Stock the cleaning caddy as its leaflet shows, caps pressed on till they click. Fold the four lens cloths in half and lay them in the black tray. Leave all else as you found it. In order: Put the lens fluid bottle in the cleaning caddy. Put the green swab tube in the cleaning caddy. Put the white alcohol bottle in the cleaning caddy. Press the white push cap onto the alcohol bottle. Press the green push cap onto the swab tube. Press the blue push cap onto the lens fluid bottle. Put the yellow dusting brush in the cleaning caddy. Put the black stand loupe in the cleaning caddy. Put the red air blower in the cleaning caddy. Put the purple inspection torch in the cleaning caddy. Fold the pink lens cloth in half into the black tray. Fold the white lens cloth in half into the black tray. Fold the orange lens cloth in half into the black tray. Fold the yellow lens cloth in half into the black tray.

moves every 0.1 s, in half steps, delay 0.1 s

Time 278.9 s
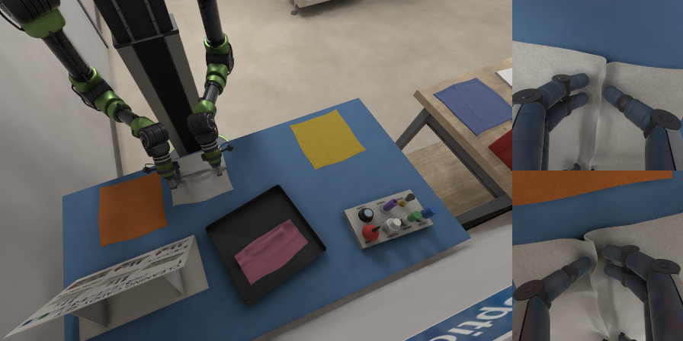C562 R412726361500600504478496597011t500485643i512513645m488513645e341670430 L453726374498600504536505407013t500514643i512483645m488485645e458671474

Rt500504499i500497499m500498500 Lt500498500
R498502504t500504499m500498500 L500502502
R498502504502500500500m500498500 Lt500498500i500504499m500502500
Ri500498500m500498500 Li500505499
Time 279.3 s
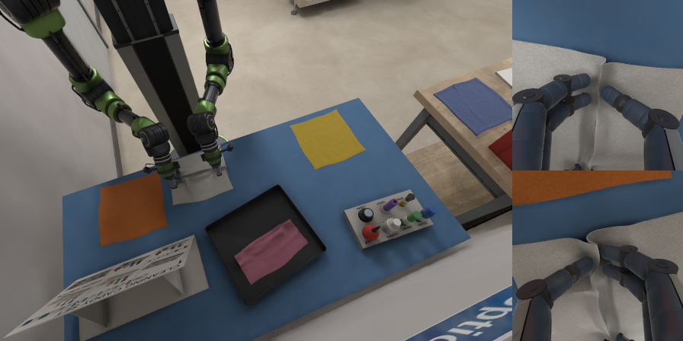C562 R412726361499600504478495597006t500488643i512511644m488511645e341670429 L453726374498600505536505407009t500511642i512485645m488487645e458671474

Rt500503500i500498500
Lt500499500m500503500
Ri500498500m500498500 Lt500498500i500502500
Rt500503499i500498500 Li500502500
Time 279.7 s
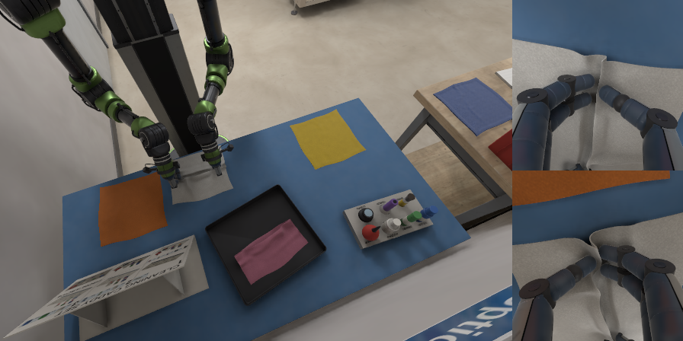C562 R412726361499600505478495597002t500490643i512509644m488509645e341670429 L453726374498600505536505407005t500510642i512489644m488487645e458671474

Rm500498500 Lm500504499
Rt500503499i500498500m500498500 Lt500499500i500502500
R500500500 Lt500499500i500502500m500505499
hold
Rt500502500i500498500m500498500 Lt500498500
Rm500498499 Li500501500
Li500502500
R500500502t500503499i500497499m500497499 Lm500504500
R502498502500500502500 L500500502502500498500t500498499m500504499
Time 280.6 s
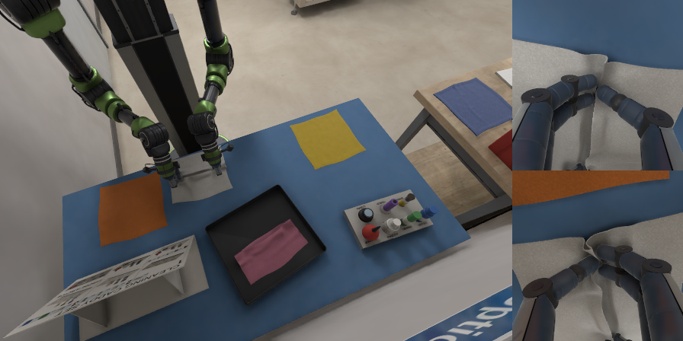C562 R412726361499600505478495597000t500493643i512508645m488507645e341670429 L453726374498600505536505407000t500508643i512491645m488490645e458671474

Li500503499
L500500500t500497499
R500498500
L500498502
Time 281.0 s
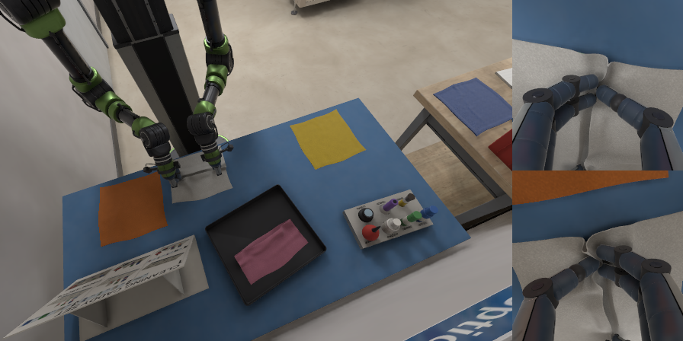C562 R412726361498600505478494597000t500493643i512507645m488507645e341671429 L453726374499600506536506407000t500507642i512492645m488492644e458671473

R498496502 Lt500498500
L500498502
Lm500502500
R500498502 L498498502i500502500
